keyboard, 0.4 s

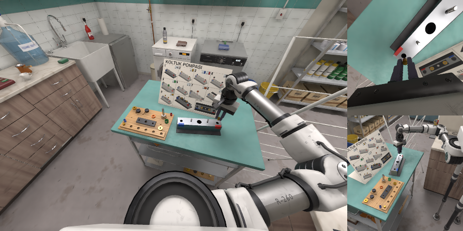R 249 481 410, -1 100 0, -78 0 63, 13. Camera 1462, 0 75 66, 100 0 0

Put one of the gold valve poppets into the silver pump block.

> d1 f4 x13
